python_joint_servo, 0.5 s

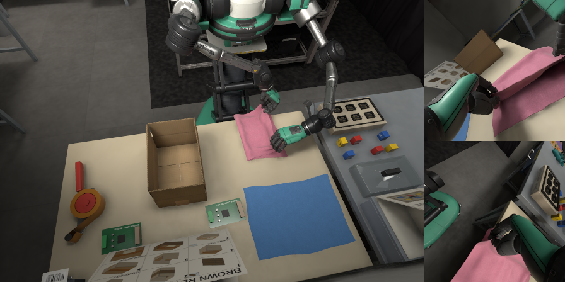R joints 112 17 -121 110 92 -41 -1, 368 45 851, 8 -31 -95, 1 95 -31, 0, tips 14 51 120, 23 53 125, 4 56 126, -12 50 122, -28 52 110. L joints 62 29 -58 65 108 -64 -76, 569 48 843, 5 -30 -95, 0 95 -30, 0, tips 19 -49 121, 22 -60 127, 4 -48 121, -12 -49 121, -27 -52 109. Torso joints 247. Base. Camera 1016 -305 1711, -50 9 -86, 17 99 0
right.servo_j([1.961, 0.291, -2.109, 1.919, 1.600, -0.722, -0.023])
right.gripper.move(0.000)
right.move_thumb(0.014, 0.051, 0.120)
right.move_index(0.023, 0.053, 0.125)
right.move_middle(0.004, 0.056, 0.126)
right.move_ring(-0.012, 0.050, 0.122)
right.move_little(-0.028, 0.052, 0.110)
left.servo_j([1.082, 0.502, -1.017, 1.137, 1.892, -1.113, -1.319])
left.gripper.move(0.000)
left.move_thumb(0.019, -0.049, 0.121)
left.move_index(0.022, -0.060, 0.127)
left.move_middle(0.004, -0.048, 0.121)
left.move_ring(-0.012, -0.049, 0.121)
left.move_little(-0.027, -0.052, 0.109)
torso.move(0.247)
base.move(0.000, 0.000, 0.000)

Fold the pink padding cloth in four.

right.servo_j([1.948, 0.227, -2.104, 1.864, 1.618, -0.762, -0.019])
right.move_thumb(0.020, 0.076, 0.104)
right.move_index(0.019, 0.035, 0.116)
right.move_middle(0.005, 0.046, 0.120)
left.servo_j([1.051, 0.503, -0.982, 1.099, 1.935, -1.128, -1.391])
left.move_thumb(0.020, -0.076, 0.103)
left.move_index(0.019, -0.033, 0.115)
left.move_middle(0.005, -0.047, 0.120)
